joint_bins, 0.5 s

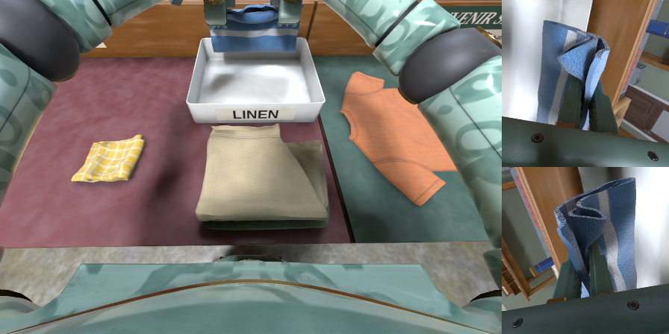R joints 102 10 -70 58 65 -83 -18, 803 -92 191, 76 -1 -65, -65 0 -76, 10. L joints 111 10 -90 56 77 -73 -16, 803 82 186, 75 0 -66, 66 -1 75, 10. Torso joints 193. Base. Head 0 62. Camera 199 0 405, 47 0 -88, 0 -100 0

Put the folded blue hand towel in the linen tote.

125 94 121 45 98 202 84 12 110 88 129 38 106 188 78 12 128 128 128 128 128 128
